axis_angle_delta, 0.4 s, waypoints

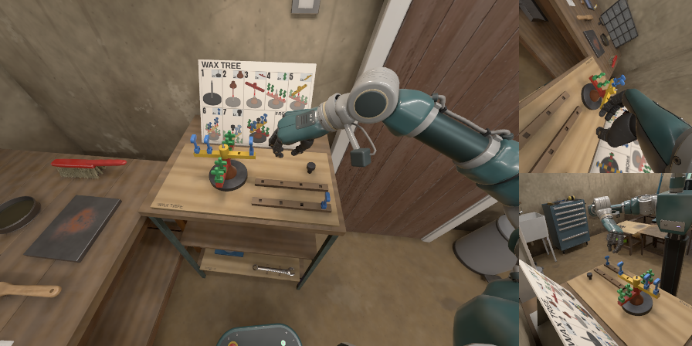R 491 -110 1043, 38 1 -92, 11 99 6, 19, tips 15 30 125, 24 64 125, 6 64 126, -10 41 64, -22 40 57. Camera 131 -10 1376, 66 -5 -75, -8 -100 0

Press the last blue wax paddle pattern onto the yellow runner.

position: -7.3 -10.5 -7.1; rotation: -0.11 0.14 -0.98 2.9; gripper: 1.9; thumb: 0.0 0.0 0.0; index: 0.0 0.0 0.0; middle: 0.0 0.0 0.0; ring: 0.0 0.0 0.2; little: 0.1 -0.2 0.3
